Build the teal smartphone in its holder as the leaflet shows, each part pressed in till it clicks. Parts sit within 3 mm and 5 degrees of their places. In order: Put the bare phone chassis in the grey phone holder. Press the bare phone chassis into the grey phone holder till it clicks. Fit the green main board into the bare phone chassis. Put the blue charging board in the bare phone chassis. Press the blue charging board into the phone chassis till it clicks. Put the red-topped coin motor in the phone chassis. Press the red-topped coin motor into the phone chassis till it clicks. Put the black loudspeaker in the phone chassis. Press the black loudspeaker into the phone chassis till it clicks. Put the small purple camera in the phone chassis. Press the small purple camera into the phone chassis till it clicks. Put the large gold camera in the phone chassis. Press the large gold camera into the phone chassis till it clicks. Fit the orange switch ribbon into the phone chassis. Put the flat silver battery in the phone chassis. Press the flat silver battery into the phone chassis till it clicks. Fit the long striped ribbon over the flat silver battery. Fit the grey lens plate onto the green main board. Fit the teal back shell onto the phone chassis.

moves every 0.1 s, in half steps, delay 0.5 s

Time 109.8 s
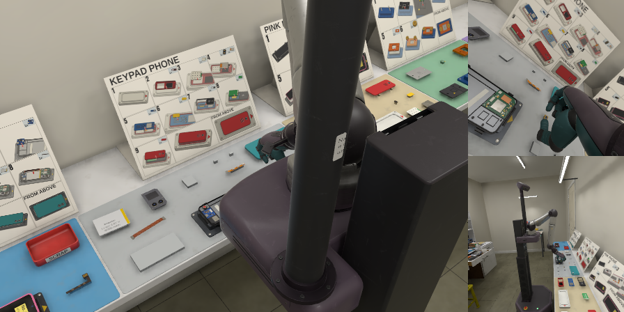C541 R522714485499600501442499581007t518531606i518563607m507543574r490541565l479539559e529575468

hold
hold
R500500498
hold
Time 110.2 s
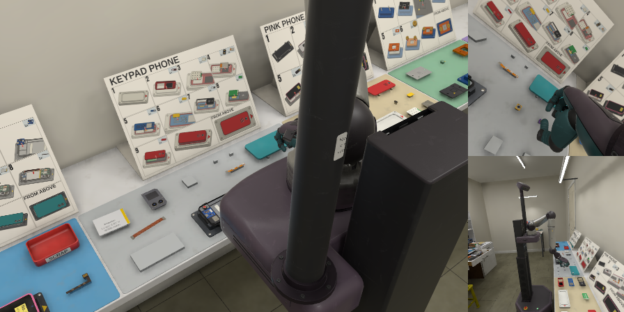C541 R535718501499600501442498582007t518531606i518563608m507543575r490541565l479539559e542580470

hold
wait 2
R499498496
hold
hold
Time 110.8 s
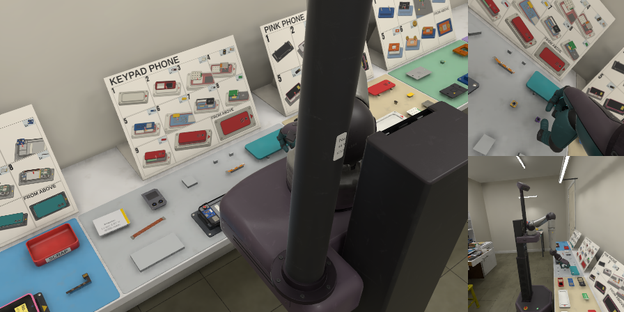C541 R536720502499600502442498582008t518530606i518563608m507543575r490541565l479539559e544583471

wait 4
R498504498
R499510496500498502500
R501518494500496502500
R501524494
R501524494502496500500
R501520496
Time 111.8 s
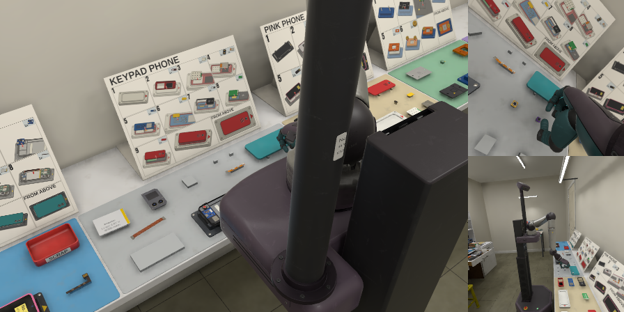C541 R536720502499600502442498582008t518530606i518563608m507543575r490541565l479539559e543583471

hold
R500506498
hold
hold
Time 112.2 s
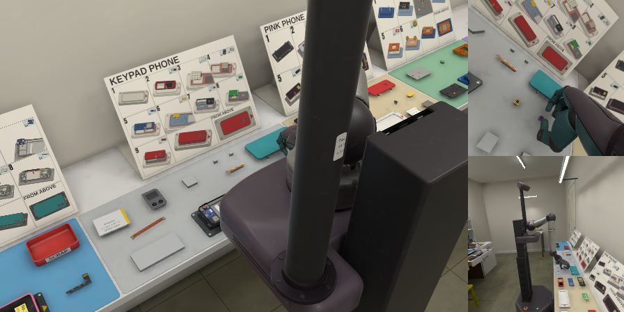C541 R536723502498600501441498581008t518530606i518563608m507543575r490541565l479539559e544585472

R500500498
Rt500505500i501495500
hold
Ri501495500
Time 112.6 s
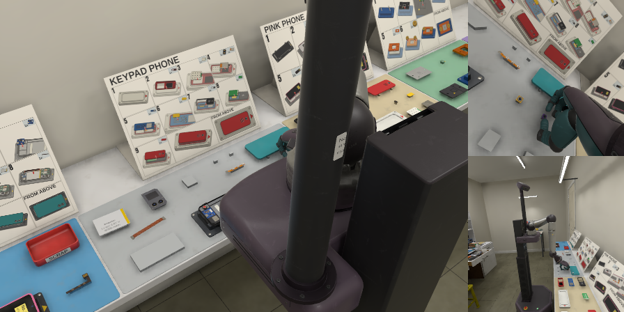C541 R536726501498600502440497580008t518530606i518563608m507543575r490541565l479539559e544588472

Rt500502500i500495500
Ri500495500
Rt500497500i500495500
Rt500499499i500499499
Rt500502498i500498498m500500498r500500499l500500499
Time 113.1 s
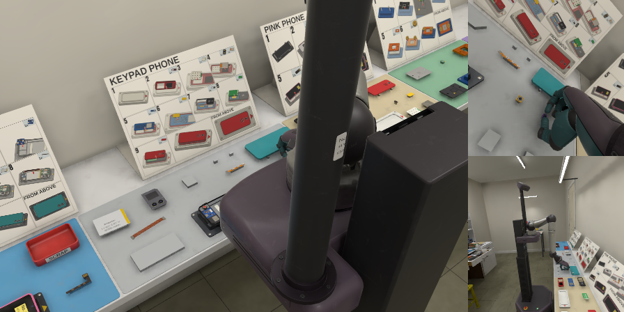C541 R536726501498600502440497580003t518534607i519559608m507543575r490541565l479539559e544588472

Rt500507497i501495496m500500497r500500497l501500497
Ri501494497m500500497
Rm500500497r500500497
Ri501493497m500500497r500500497l501500498
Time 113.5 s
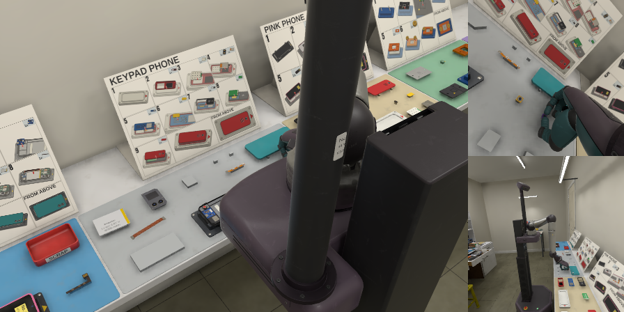C541 R536726502498600502440497580000t518534607i519554609m507543575r490541565l479539559e544588472

Rt501507497m500500497l500500498
Rm500500497r500500497l500500498
Rm500500497l500500498
Rm500500497r500501497l500501498
